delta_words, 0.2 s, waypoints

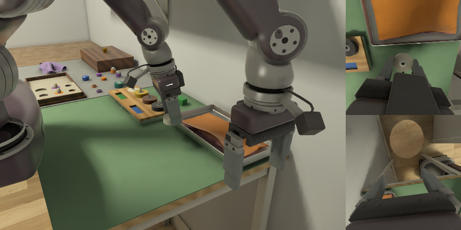R 138 289 392, 0 100 1, -86 1 -51, 94. L -2 324 683, 20 98 6, 29 0 -96, 50. Base. Camera 398, 0 43 90, 100 1 0

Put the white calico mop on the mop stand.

R right 0 L left 19 up 8 away 44 ccw 8 tipleft 1 close 10
